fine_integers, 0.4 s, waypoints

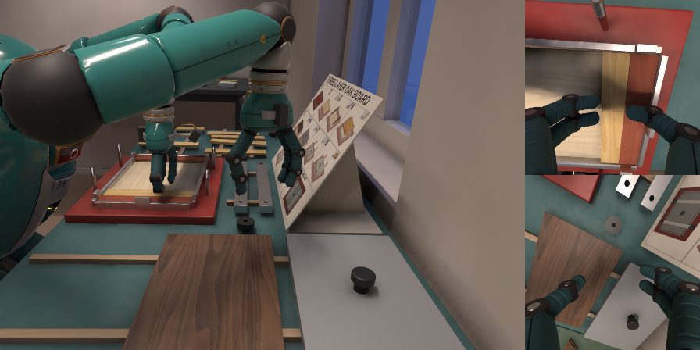R 570 -279 952, 0 -2 -100, 90 43 0, 71, tips 0 -45 145, 12 44 146, -12 44 147. L 376 -99 865, 0 1 -100, -7 -100 -1, 30, tips 0 25 130, 12 -23 130, -12 -23 131. Base. Camera 492 -827 1178, 12 92 -36, 99 -12 4
56977,-27909,95183,16655,26490,-170,7145,0,-4490,14546,1152,4354,14627,-1152,4375,14653,37589,-9907,86451,-31272,1122,-22,3036,0,2452,12994,1152,-2300,13027,-1151,-2288,13093,0,0,0

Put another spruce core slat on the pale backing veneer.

56957,-27904,95213,16653,26487,-167,7138,0,-4515,14504,1151,4286,14657,-1151,4422,14629,38233,-2311,88616,-31254,1148,69,3302,0,2598,12998,1151,-2393,13021,-1152,-2470,13089,12,17,0
